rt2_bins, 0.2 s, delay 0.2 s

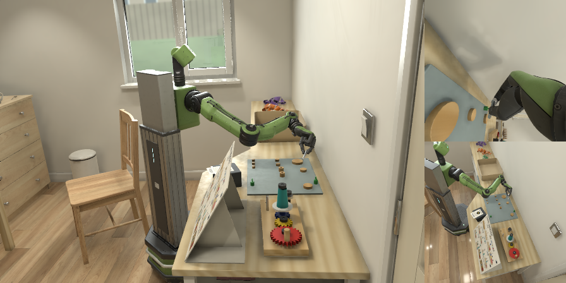R 310 -673 87, -69 -39 -60, 38 -91 15, 0, tips 15 37 124, 16 56 126, 6 44 63, -10 42 56. Base. Camera -1055 -1704 737, 58 75 -32, 78 -62 -6

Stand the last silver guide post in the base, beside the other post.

0 138 133 124 127 107 125 255 128 128 128 128 128 128 128 128 128 128 128 128 128 128 128
